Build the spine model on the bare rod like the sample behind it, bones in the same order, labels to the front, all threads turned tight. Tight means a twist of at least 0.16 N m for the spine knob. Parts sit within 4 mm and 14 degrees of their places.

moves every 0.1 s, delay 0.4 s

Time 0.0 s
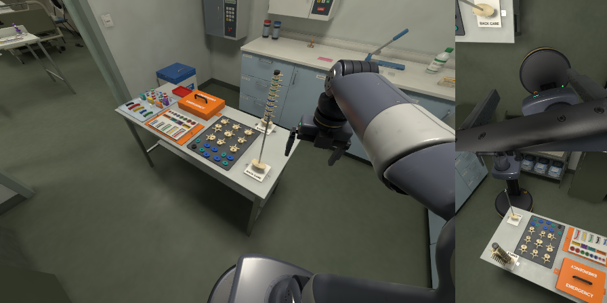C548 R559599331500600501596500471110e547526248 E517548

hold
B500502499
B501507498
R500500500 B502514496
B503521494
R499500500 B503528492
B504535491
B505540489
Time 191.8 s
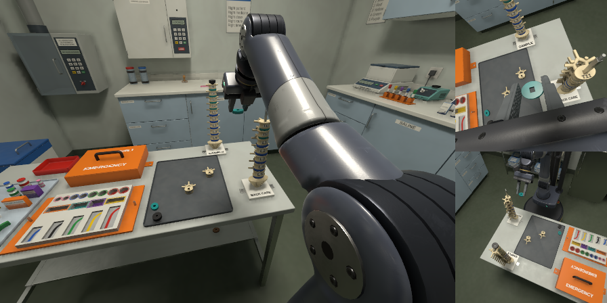C532 R508543384486577562598500521034e529533270 E488532

R521502507
R510501503
hold
hold
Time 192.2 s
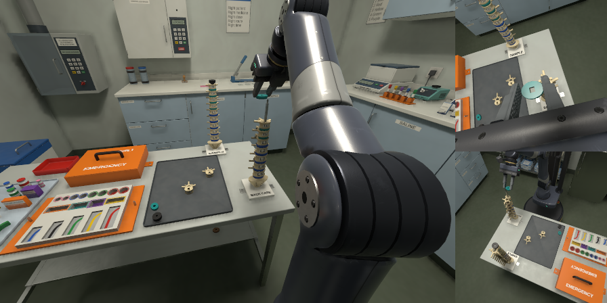C532 R527536391485576563598500522034e531534281 E488532

R500500499
hold
hold
R500502499
R499504499
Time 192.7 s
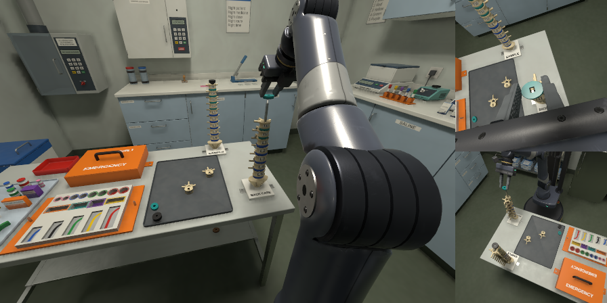C532 R531536392486576563598500522034e532534283 E488532

R499505499
R500505500
R500506500
R500505499
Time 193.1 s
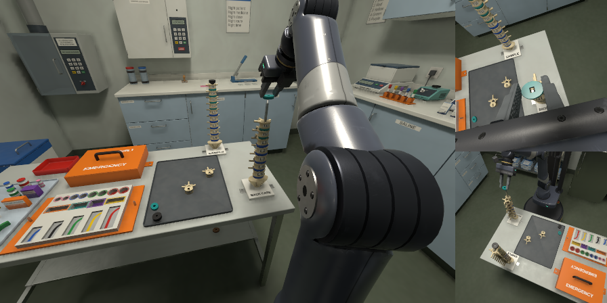C532 R531536392486576563598500522034e532534282 E488532

R500503499
hold
hold
hold
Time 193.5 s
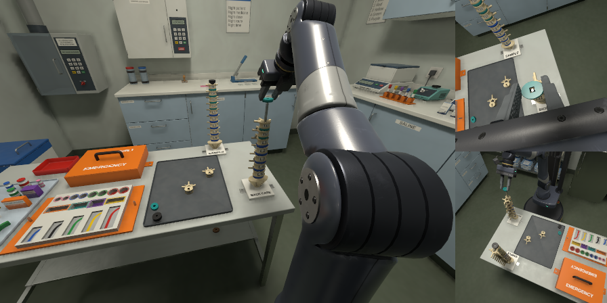C532 R530539392486576563598500522034e532534281 E488532

R501504500
R501509500
R500518499
R500525499
R500527500
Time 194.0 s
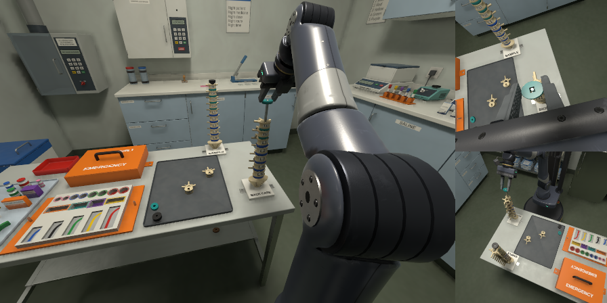C532 R530540392486576563598500522034e531534280 E488532

R501525500
R500518500
R500510499500500500510
R500504499499500500509
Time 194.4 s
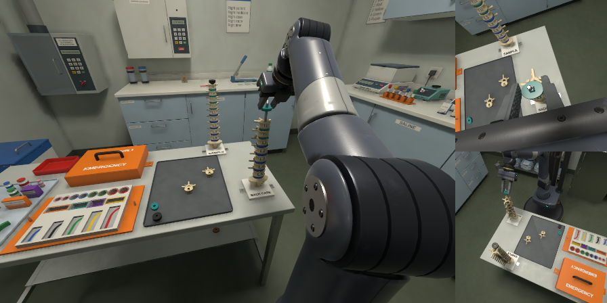C532 R530547392486576563598500522034e531533276 E488532

hold
R501500500500500500500
hold
hold
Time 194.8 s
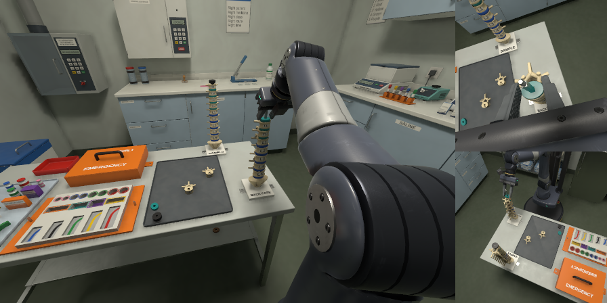C532 R530555392486576563598500522039e531533273 E488532

hold
R501499493
R503499485500500500505
R502500475
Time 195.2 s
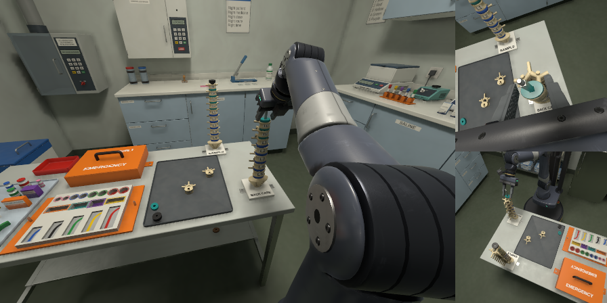C532 R531556392486577563598500522043e531533274 E488532

R498504471
R486514476
R473525485
R464532491500499500500
R461535494
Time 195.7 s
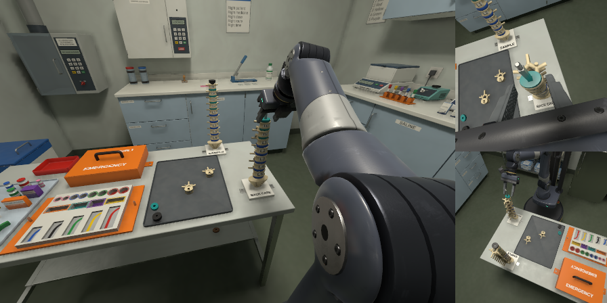C532 R531556386486577563598500522048e530533268 E488532

R462537498500499500500
R463539503499499500500
R465539511499499500500
R467540517
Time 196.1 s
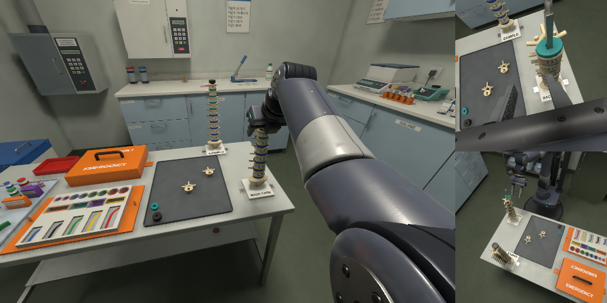C532 R521565378486576563598500522048e530533258 E488532

R472540523500499500500
R474539527500498501500
R476539529
R477538530501499500500
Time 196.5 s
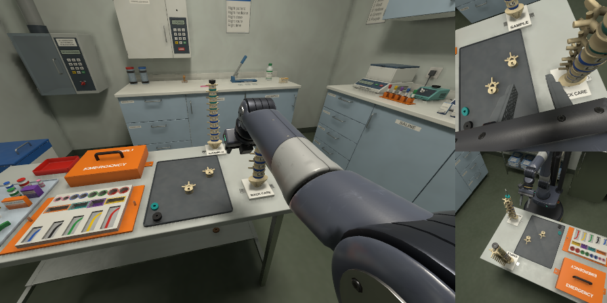C532 R503584381485577562597500523048e531533264 E488532

R477538531501499500500
R477538531500499500500
R478536530500499500500
R480533527
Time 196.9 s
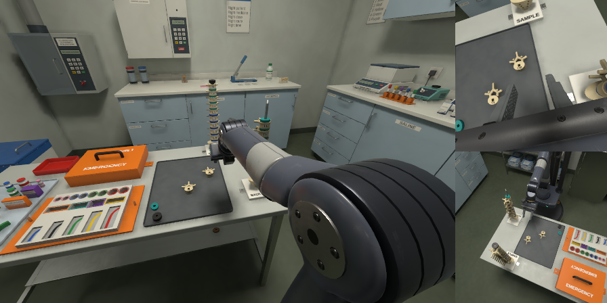C532 R493599391484577562597500525048e527533276 E488532

R486525520
R492514512
R496505505
R499501501500499500500
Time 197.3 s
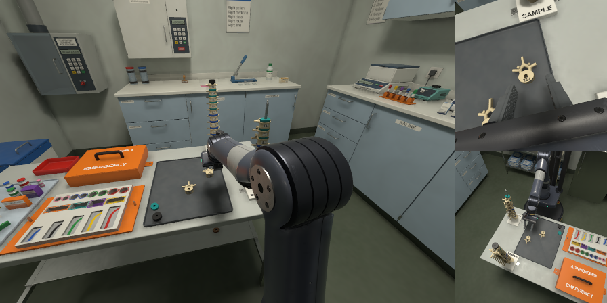C532 R482616404483577562596500527048e519538294 E488532

hold
hold
hold
hold
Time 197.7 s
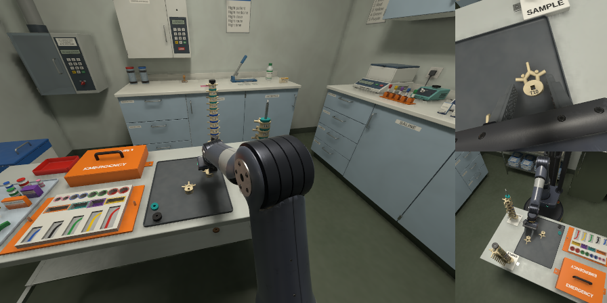C532 R478624410483577562596500527048e516542302 E488532

R500504501
R499509503
R499516503
R500520502
R500517501
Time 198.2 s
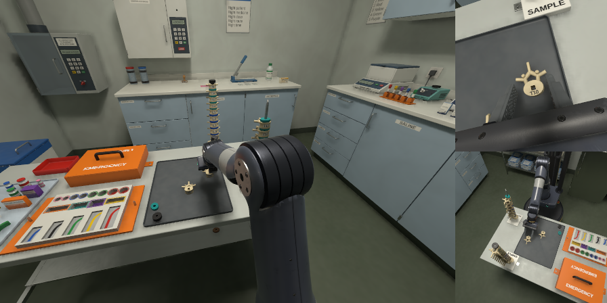C532 R478624410483577562596500528048e516542303 E488532

R501510501
R501503500
hold
hold
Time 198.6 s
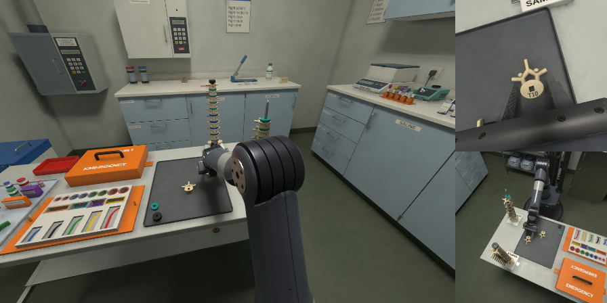C532 R477631411483577561596500527048e514544306 E488532

R500499500500500500481
hold
hold
R501499499
R501498499
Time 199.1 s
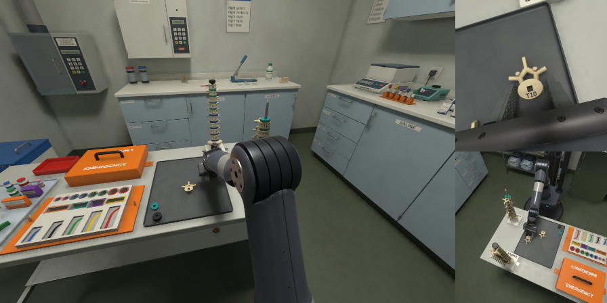C532 R477633411483577561596500527047e514545307 E488532

R501492499
R501483499501500501490
R502469498
R504457497500501500500
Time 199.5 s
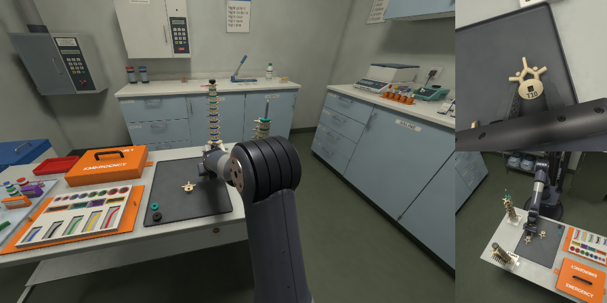C532 R477633411483577561596500527035e514545307 E488532

R509450495
R513449493500501500500
R517448491
R520450489500501500500
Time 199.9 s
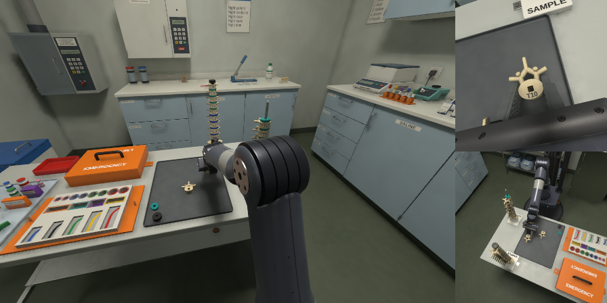C532 R478624411482576562596500527035e515543304 E488532

R522451487
R522452487500501500500
R522452488
R523451488500501500500
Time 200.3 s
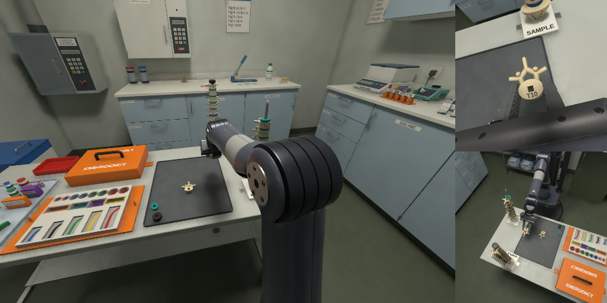C532 R484602408483576562597500526035e520538295 E488532

R523452488500501500500
R522453488
R522452487500501500500
R522452488
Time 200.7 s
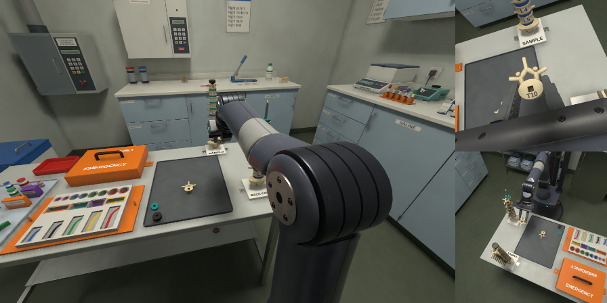C532 R493581403484576562597500525035e524535285 E488532

R522452488500501500500
R523453488
R528456488500501500500
R534462490
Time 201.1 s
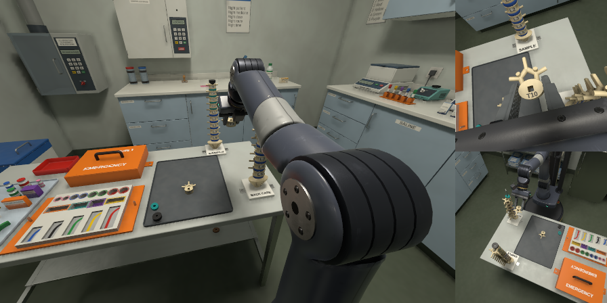C532 R503560398485576563597500523035e527534280 E488532

R541475494500501500500
R542489498
R534498500
R521501500
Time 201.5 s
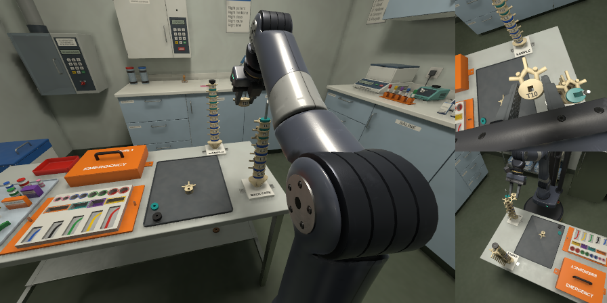C532 R514540393485577563597500522035e528534281 E488532

R509501500
hold
R501500500
hold
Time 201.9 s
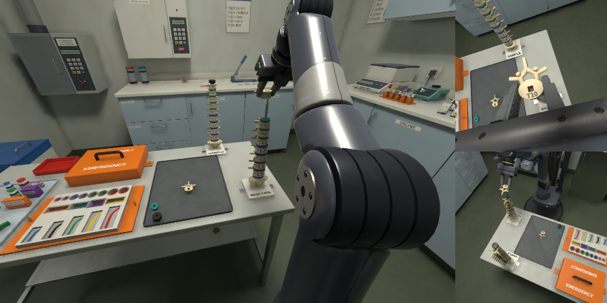C532 R529536392486577563598501522035e531534283 E488532

hold
R500502499
R499504499
R499505499
R500506499
R501506500
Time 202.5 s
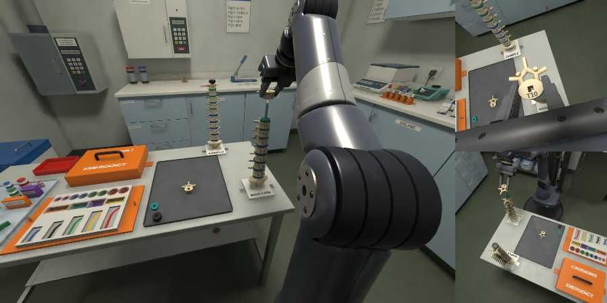C532 R531536392486577563598500521035e532534283 E488532

R501505500
hold
hold
hold
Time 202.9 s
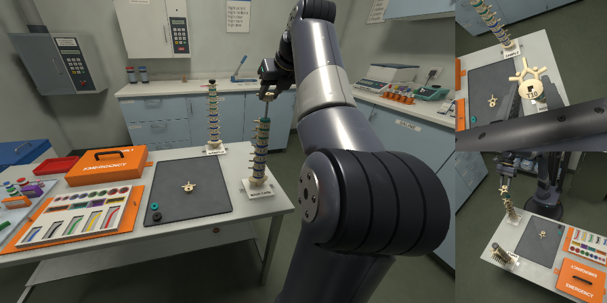C532 R530538392486577563598500521035e532534281 E488532

hold
R500506499
R500514499
R500524500
R500530500
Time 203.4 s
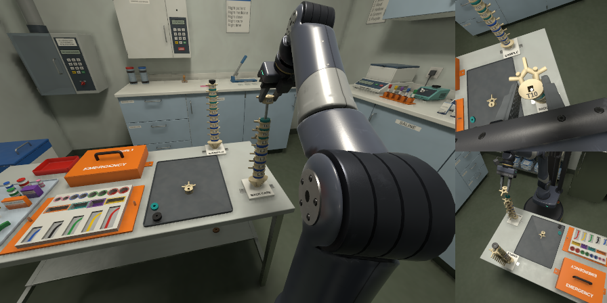C532 R531540392486577563598500521035e532534280 E488532

R500525499
R501516499500500500510
R501507500500500500509
hold
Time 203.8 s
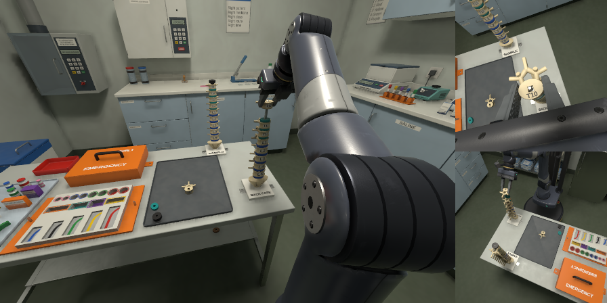C532 R531546392486577563598500521035e531533277 E488532

hold
hold
hold
R502499492
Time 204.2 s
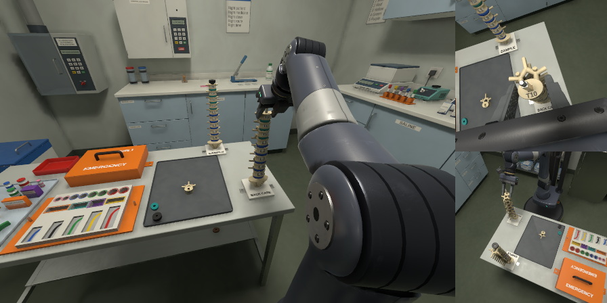C532 R531554392486577563598500521044e531533274 E488532

R503499484
R502500475500499500500
R498504471500497500500
R487513477500491500500
R475523486500485500500
R469528491500482500500
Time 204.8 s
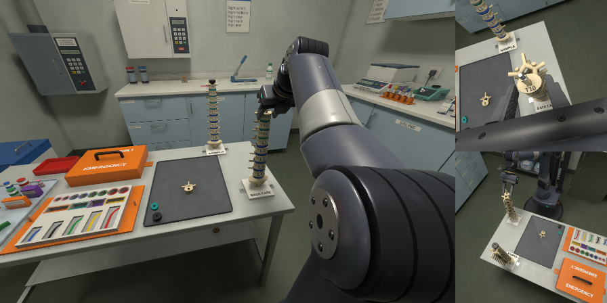C532 R531553387486576563598500522044e530533268 E488532

R467528492500480500500
R467527492499480500500
R467528493499481500500
R466527493500481501500
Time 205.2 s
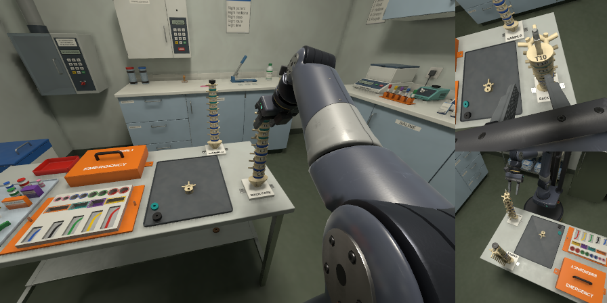C532 R524561379476576560593500537044e530533261 E488532

R466526493500481501500
R466525493500481500500
R465525494500480500500
R464524494500480501500
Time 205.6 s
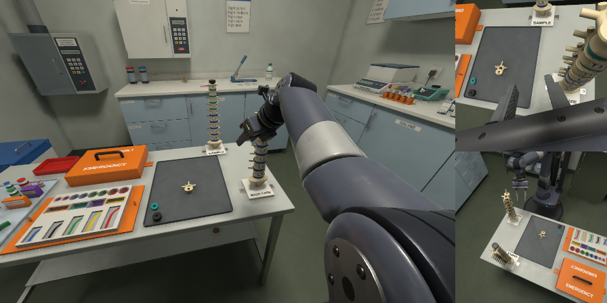C532 R511571376462577552581500559044e530533261 E488532

R464524494500481501500
R464523494500481500500
R464522494500481500500
R464522494500481501500
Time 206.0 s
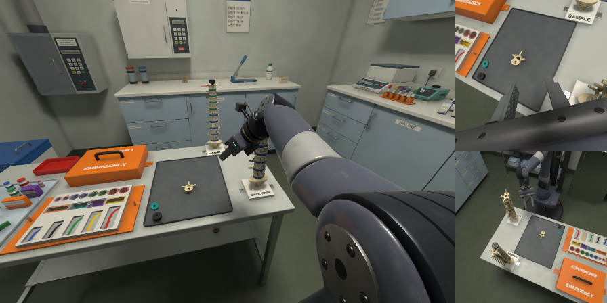C532 R496583373449577539561500580044e530533266 E488532

R464522494500481501500
R464522495500481500500
R465522495500481500500
R465522494500481500500
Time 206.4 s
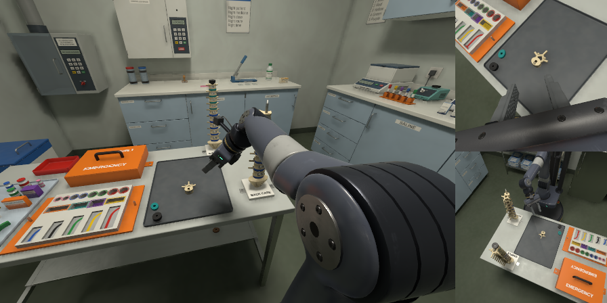C532 R478594370439577521532500595044e528533277 E488532

R465522494500481501500
R464522494500481501500
R464523494500481500500
R465522495500482500500
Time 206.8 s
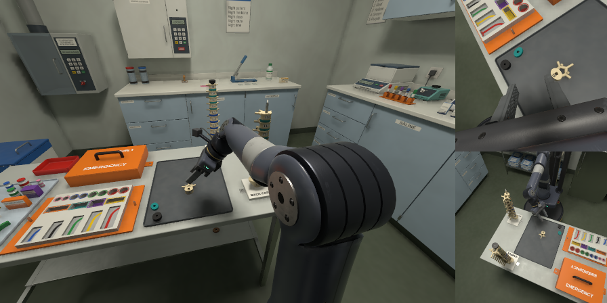C532 R464603368436577505507500600044e524535287 E488532

R466522495500482501500
R465522494500481501500
R467521494500482500500
R474516496500486500500
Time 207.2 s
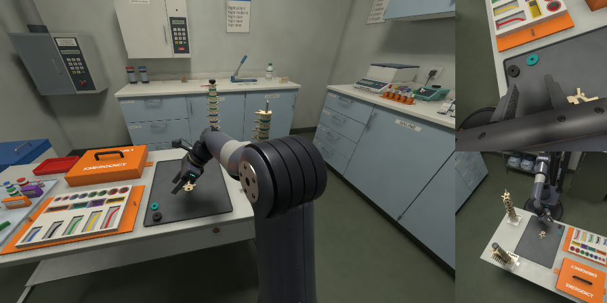C532 R448613365438577486478500598044e516541299 E488532

R483510497500491501500
R493504498500496501500
hold
R501499500
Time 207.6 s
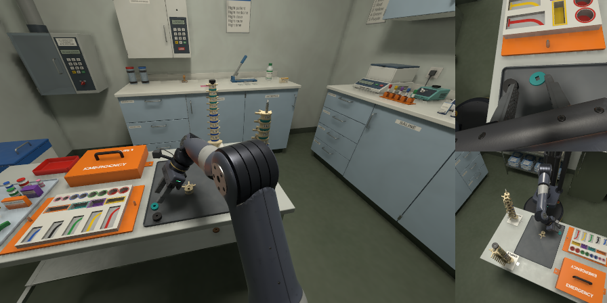C532 R433623363444577469452500588044e505549311 E488532

R501499500500500500500
hold
R501500499
R500503499500499500500
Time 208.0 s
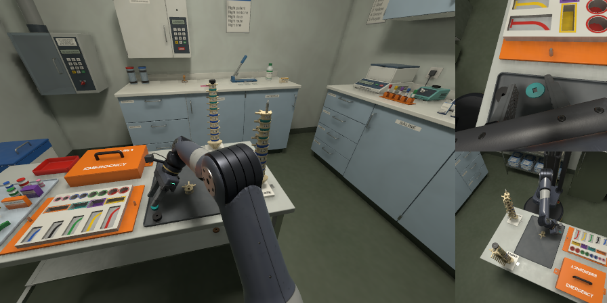C532 R428626362446576465445500584044e501553314 E488532

R499507499500497500500
R499512499500496500500
R499515499501497500500
R500512499501498500500
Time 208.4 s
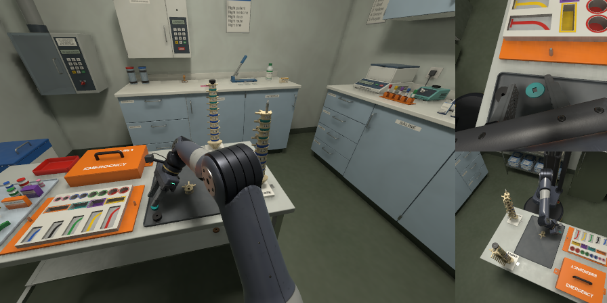C532 R428626362446576464445500583044e501553315 E488532

R500507499
R501503499
R501500499
hold
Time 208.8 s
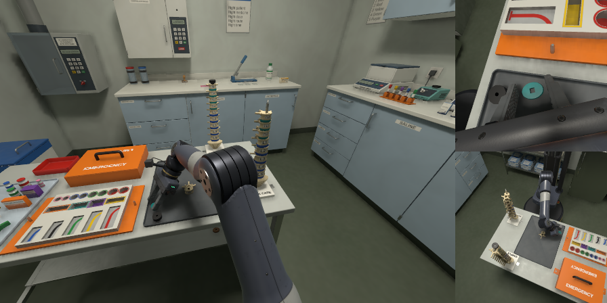C532 R427632362448577462441500580044e499556317 E488532

R501498500500500500484
hold
hold
hold
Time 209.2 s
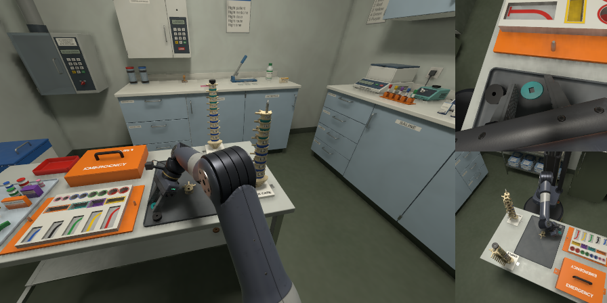C532 R427633362448577462441500580044e499556317 E488532

hold
R501492500
R501483500500502500490
R503471501500508500500
R506462502500515500500
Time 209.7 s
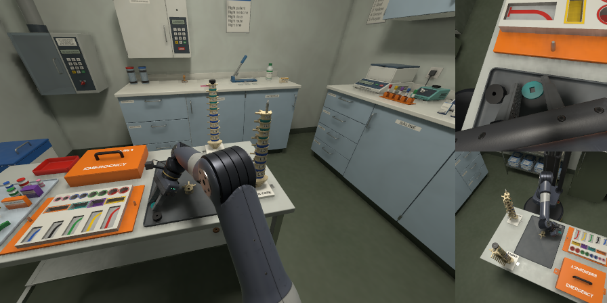C532 R428633362449577462440500580034e499556317 E488532

R512458504500518500500
R517459505500519500500
R523462507500519500500
R527465508500519500500
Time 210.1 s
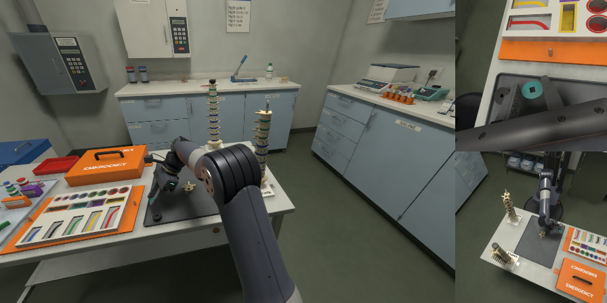C532 R428625363446577466447500585034e501553315 E488532

R530468508500519500500
R532469508500519500500
R532470508500518500500
R531470509500518500500
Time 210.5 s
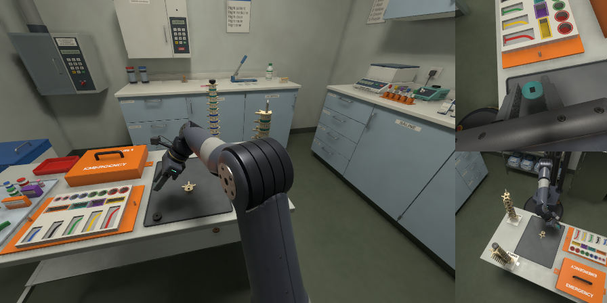C532 R437606366438577485477500597034e512542301 E488532

R532469509500519500500
R532470508500519500500
R532471508500519499500
R532470509500519499500
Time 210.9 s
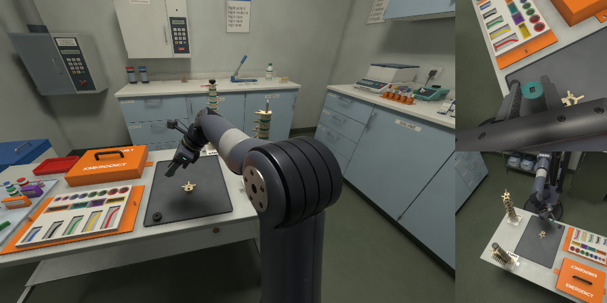C532 R451593370436576503505500600034e520537290 E488532

R532470509500519500500
R532470509501519500500
R532470508501518500500
R532470508500519500500
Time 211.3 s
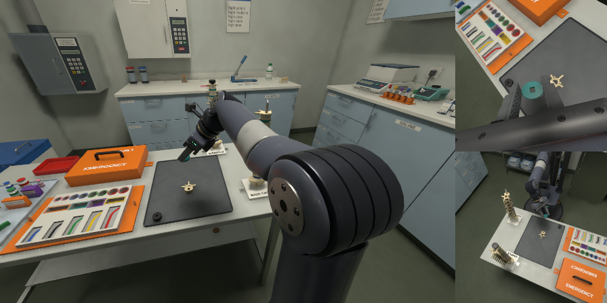C532 R463581373439577519530500595034e524534283 E488532

R533470509500519500500
R533470509500519499500
R532470509500519499500
R533470508500519500500
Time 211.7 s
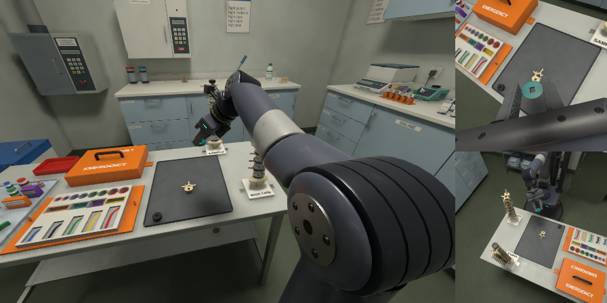C532 R477568377446576536555500584034e528533275 E488532

R533470508500519500500
R533470508500519500500
R533471509500519500500
R534472509500519500500
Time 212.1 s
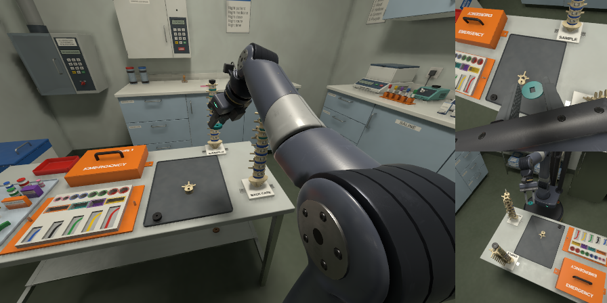C532 R491555381459577549576500564034e529533272 E488532

R536476509500519499500
R539480510500517499500
R542488512500510500500
R544495512
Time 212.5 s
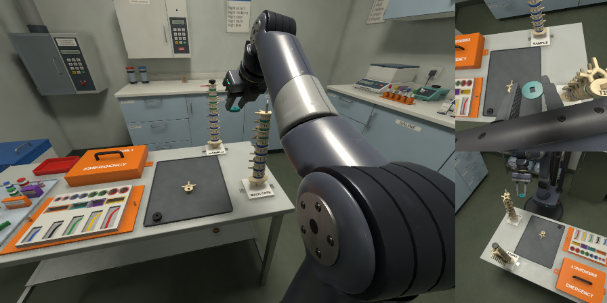C532 R507541386475577559593501537034e529533275 E488532

R534501509
R521502505
R509501502
R504500501
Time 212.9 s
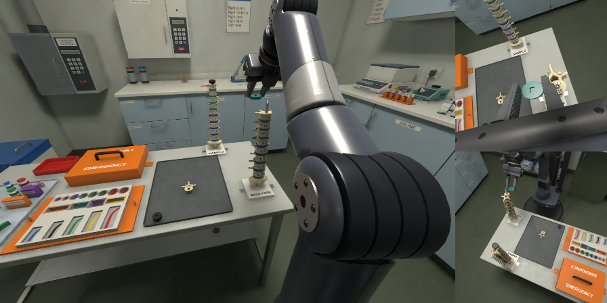C532 R525535390486577562598501522034e531534282 E488532

R500500500
hold
hold
R500502499
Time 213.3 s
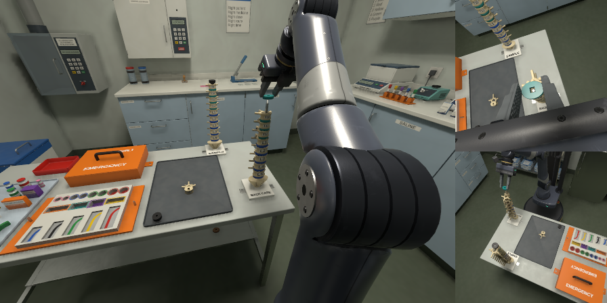C532 R531536392486577562598500522034e532534283 E488532

R499504499
R499505499
R500505500500501500500
R501505500
